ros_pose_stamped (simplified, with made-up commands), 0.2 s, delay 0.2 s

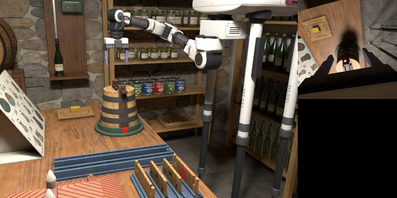R 634 -211 288, 0 0 -100, -100 -4 0, 90. Base. Camera 935 1109 502, -33 -90 -29, -94 33 2
pose: {position: {x: 0.6339, y: -0.2112, z: 0.2883}, orientation: {x: -0.720, y: 0.694, z: 0.000, w: 0.003}}
gripper: {position: 0.0900}
base: {forward: 0.0000, left: 0.0000, turn_left: 0.000}

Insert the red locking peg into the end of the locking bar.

pose: {position: {x: 0.6340, y: -0.2123, z: 0.2818}, orientation: {x: -0.723, y: 0.690, z: -0.001, w: -0.002}}
base: {forward: 0.0001, left: 0.0001, turn_left: 0.000}
